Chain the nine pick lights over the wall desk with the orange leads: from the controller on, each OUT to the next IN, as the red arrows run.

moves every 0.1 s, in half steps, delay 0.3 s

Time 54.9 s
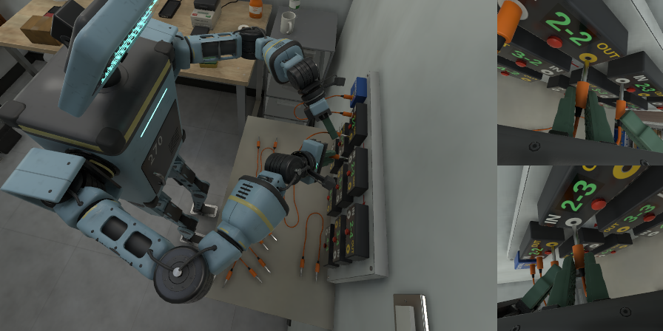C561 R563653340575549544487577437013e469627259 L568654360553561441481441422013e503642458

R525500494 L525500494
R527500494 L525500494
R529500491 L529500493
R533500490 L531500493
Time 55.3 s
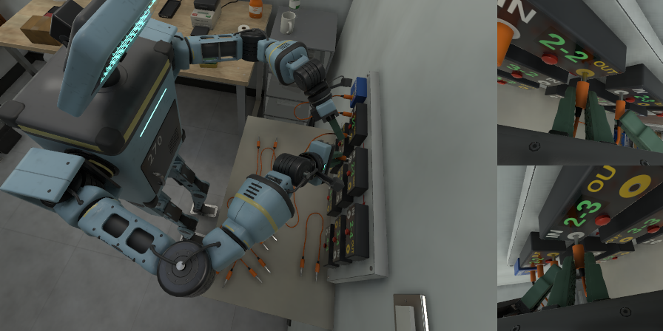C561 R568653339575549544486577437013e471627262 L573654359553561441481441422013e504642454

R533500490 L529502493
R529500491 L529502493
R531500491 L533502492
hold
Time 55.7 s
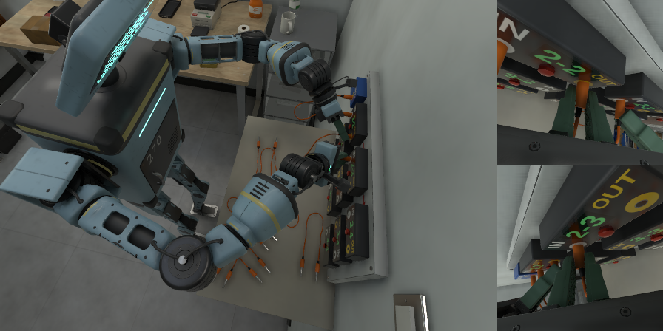C561 R571653338574550544486576437013e472627264 L576654358552562441481441421013e505642451

R531500493
hold
hold
R519500494e500492500 L518502496e499494506
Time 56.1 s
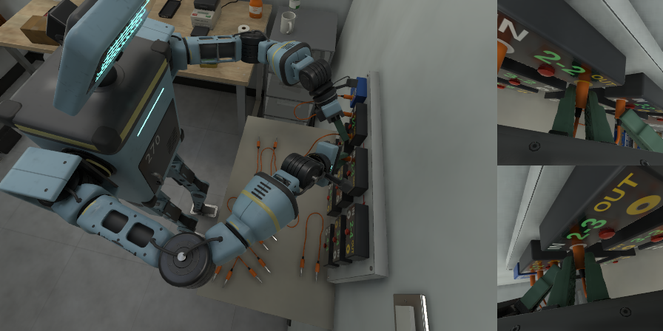C561 R571653338574550545486576437013e472627265 L576654358552562441481441421013e506642450

R511500495501504496512 L506502499499498496512
R509500496 L502502500
hold
hold
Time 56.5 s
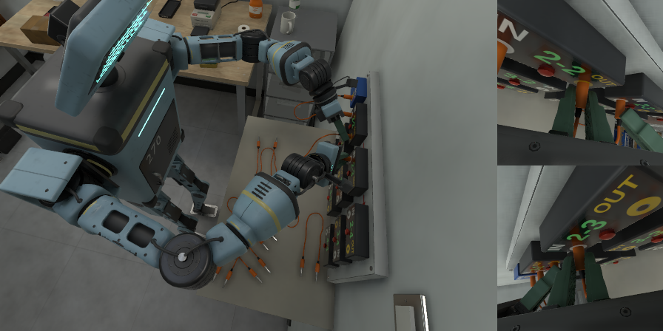C561 R571653338574550545486576437013e472626265 L576654358552562441481441421015e506641451

hold
L498498500
hold
hold
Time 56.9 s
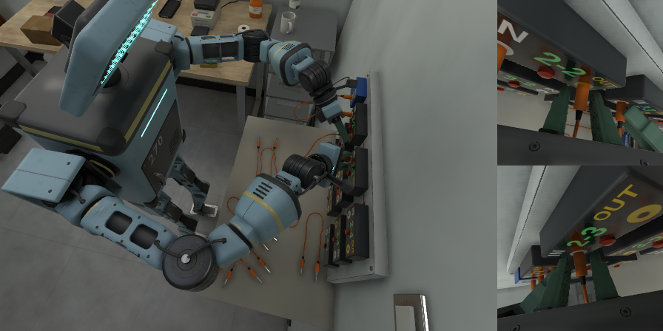C561 R572652338576549544487577437025e472626264 L576654358553561442481441421025e505641452

hold
hold
L500500500
R479490490498500500500 L485488514
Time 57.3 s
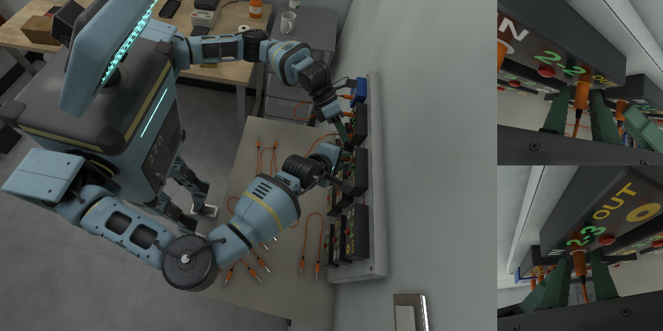C561 R572653338576549544486577437025e472626264 L576654358553561442481441421025e505641452

R441474477498498500500 L456464539498500502500
R410474475496490501500 L427458548498496509500
R397498491490480502500e456482440 L410480539497492521500
R404526510484472504500e465488457 L411508524495488532500
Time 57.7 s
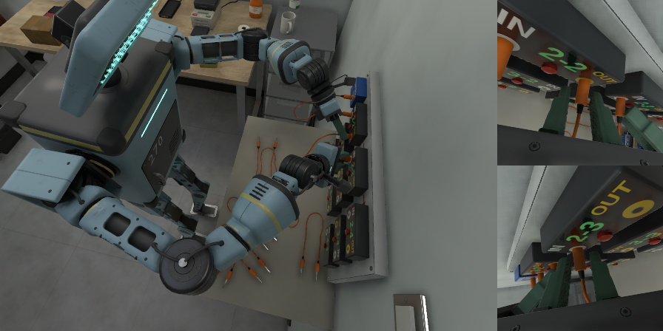C561 R569651336575549543486576437025e471626263 L574652360553561442481441421025e505641454

R415542522482466502500e475498471 L417524515496486536500
R420550527482464502500e482504477 L424532507496486536500
R420550529484464500500e486504483 L425532503494488536500
R422552526484466500500e489504488 L427534504494488536500
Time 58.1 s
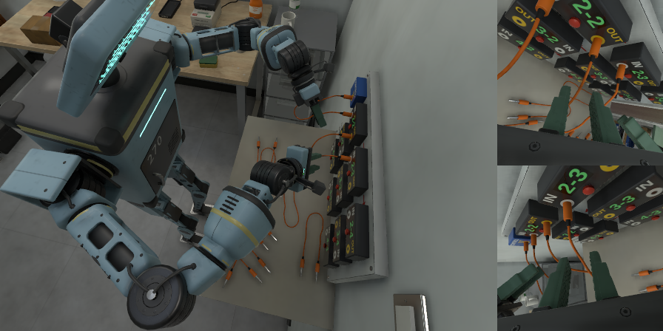C561 R546653336566555552499569428025e461623249 L553650368545569444500437423025e499639466

R426546525483466498500 L433526503494486536500
R439550522483466498500 L439532502494486536500
R457550520483466496500 L443534501496486536500
R477548518484466493500 L447530500496486536505
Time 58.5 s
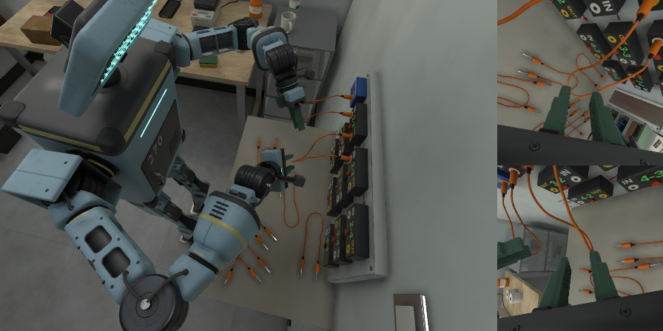C561 R529664342552562559519559422025e458624246 L537656369531577444525437427025e497641469

R498548511484466493500 L451530499494488536500e494508510
R512550506484466493500 L455530500494488536503
R518548506486464491500 L461530499494486534500
R522546505487464489500 L466530495494486534503
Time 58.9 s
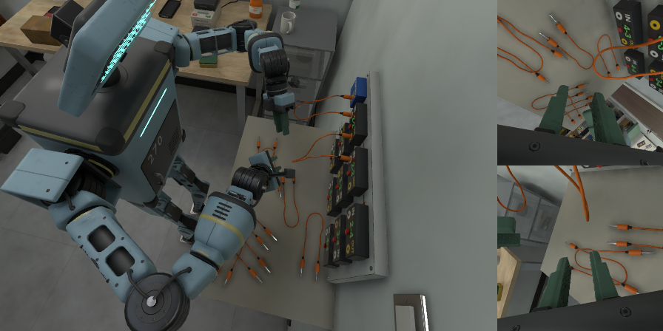C561 R523673346540566563539550422025e460626247 L527663369517581444546443432030e496643470

R522548505487466489500 L470532495496486536500
R522548505487466487500 L474532496496488536503
R522548505487466487500 L476532495494488534500
R524548505489466486500 L476530493494486534503
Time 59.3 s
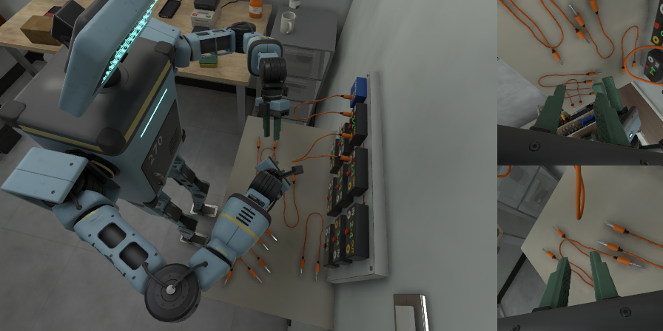C561 R528685347527572564564537432025e465635253 L518670369500581441569457441036e495647472

R524548505491466486500e518530535 L474530494494486534500
R526548504490466484500 L476528495495488532500
R528546504492466483500 L481524496496490528500
R530548503492466483500 L485520497497490523500
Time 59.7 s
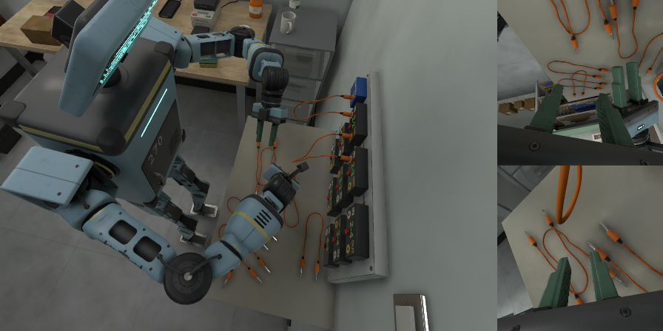C561 R532695348518575564580526446025e468641258 L513676367487576437582473449042e493651472

R531548501494468483500 L487518497497492521500
R527544502494470483500 L491518496496492519500
R523538503497474486500 L498520492496492519500
R521532503497478488500 L501514494498494517500
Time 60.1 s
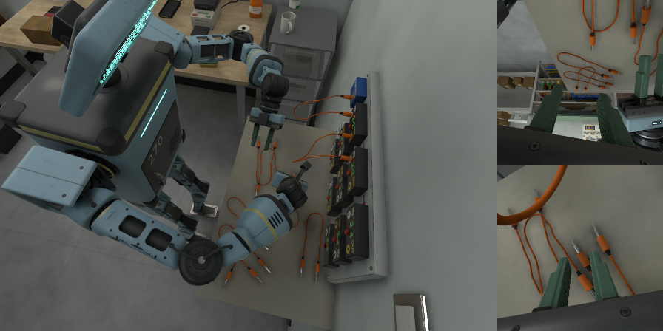C561 R538705348511577563594513468025e472648267 L509681367477571433590489457042e491655473

R521530501497480488500
R515522501498484490500
R506510501
hold
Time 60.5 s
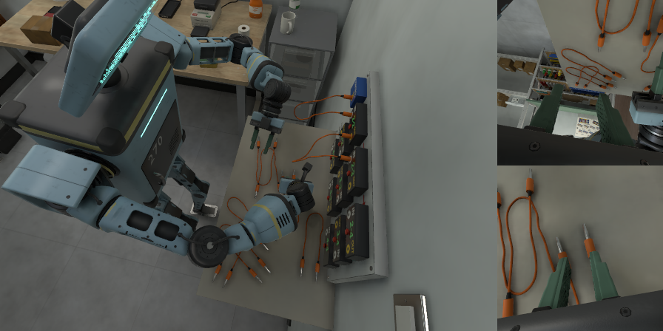C561 R543713349506578563599503486025e474655277 L508685365471566431592500461042e490659472

hold
R505510497500502500500
R511520495500504500500
R509526504
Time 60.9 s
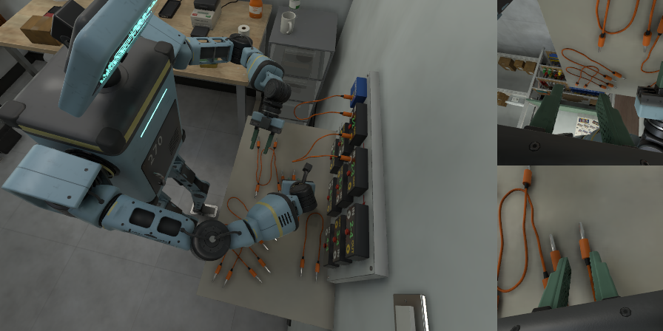C561 R545715349505578563600500492025e475656281 L508684365471566431592500461042e490659472

R506524515
R503522520 L500500500
R502520516
R500512508
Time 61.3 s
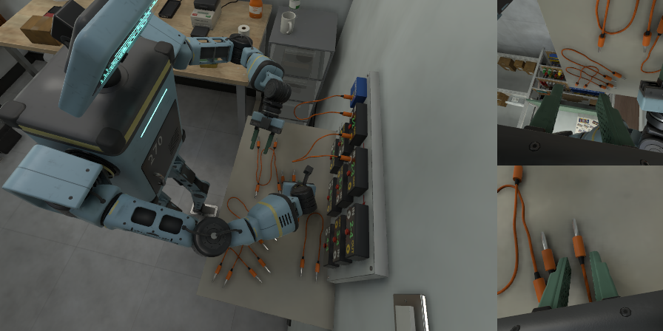C561 R547720349506578563599500490025e475658283 L508685365471566431592500461042e490659472

R500504502
hold
R500500500500500500475
hold
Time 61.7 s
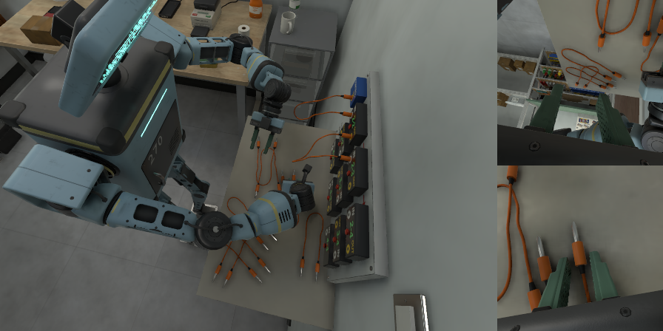C561 R547723352507578563599500490025e475660288 L508685366471566431592500461042e490659472

hold
hold
hold
hold
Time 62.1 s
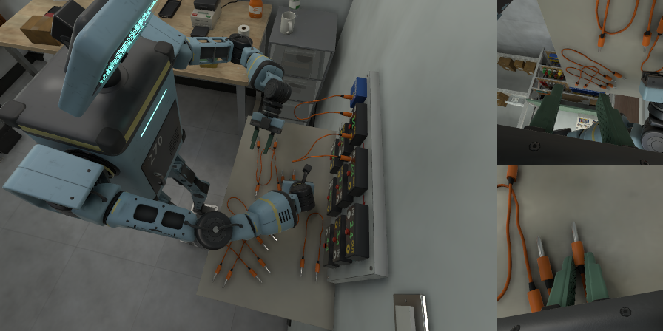C561 R547723352507578563599500490012e475660288 L508685365471566431592500461042e490659472

R499470496500502500500e503478479
R496438491500504502500
R490412476501510506500
R481408463502518510500
R477404454502522510500e483442418
R477406452502522510500e478440423
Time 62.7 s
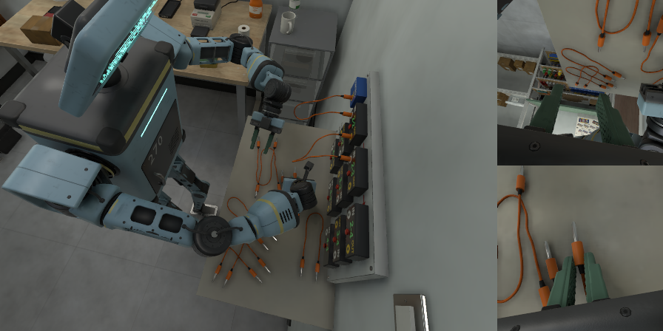C561 R546711350508578562599502486012e475654279 L509684366471566431592500461042e490659472

R476406450505524511500e474444430
R474408450505524511500e471448435
R476404450505524511500e468446440
R476408450505524511500e465450446 L495500495
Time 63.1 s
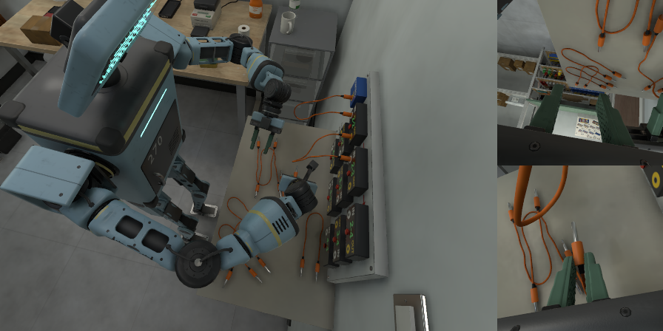C561 R541693341513577562595508471012e472644266 L508685365471566431592500461042e490659472

R476406450505524511500e462452451 L474500467
R474406450504524509500e461452454 L452500433
R476408448506524509500e460454458 L449500413
R476408448507524511500e459456462 L462500406
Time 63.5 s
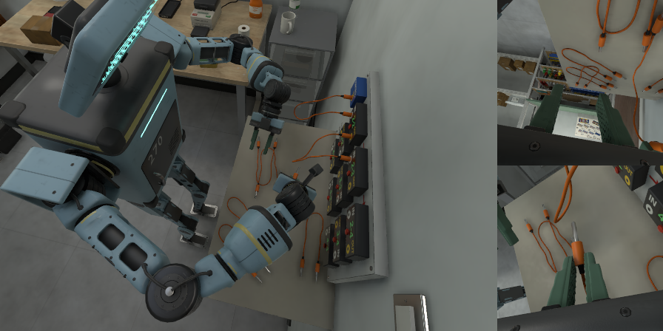C561 R535670329519576562586518452012e462630250 L506685363471566431592500461042e491659471

R476404450508524508500e457456467 L473498401
R477410452508524508500 L482502402
R476406450508524508500 L496500400
R476406450508524508500 L510500399e524498406
